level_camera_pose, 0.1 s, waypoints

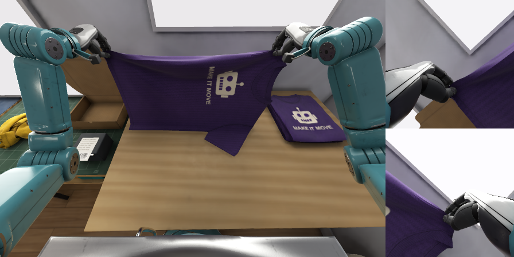R 306 199 508, 0 81 59, -1 -59 81, 0, tips 18 45 121, 22 60 126, 4 59 126. L -312 202 502, 0 81 59, 1 59 -81, 0, tips 17 -44 121, 21 -59 125, 4 -56 124. Base. Head 0 52. Camera 536, 0 79 62, 100 0 0
R576550377500581559499441581000t500500500i500500500m500500500 L422550375500581559501559419000t500500500i500500500m500500500 B500500500 E500500

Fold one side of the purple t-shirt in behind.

R577539379500578562499438578000t502529483i497473487m500487493 L422539378500579562501562421001t503470483i499527487m500512494 B500499500 E501501
